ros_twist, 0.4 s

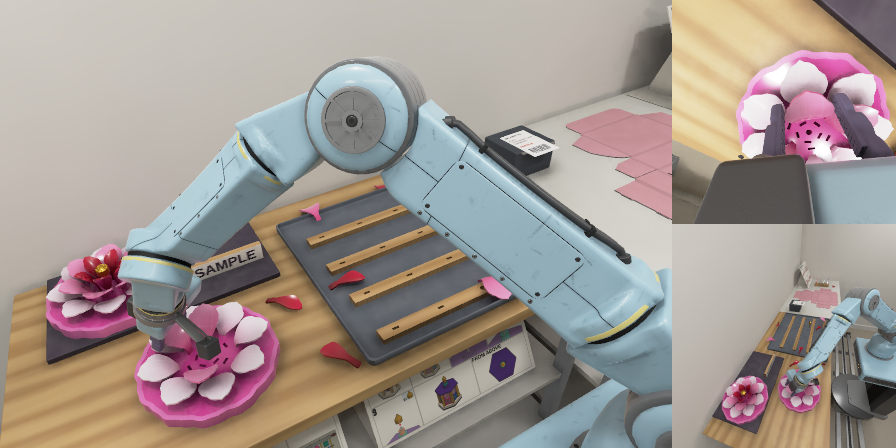R 540 450 67, 28 22 -93, 69 -72 3, 49. Base. Camera -27 386 615, 74 -32 -59, -45 -89 -8

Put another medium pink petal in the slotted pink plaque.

twist: {linear: {x: 0.001, y: -0.002, z: -0.006}, angular: {x: 0.00, y: 0.00, z: 0.00}}
gripper: {position: 0.041}
cmd_vel: {linear: {x: 0.000, y: 0.000}, angular: {z: 0.000}}
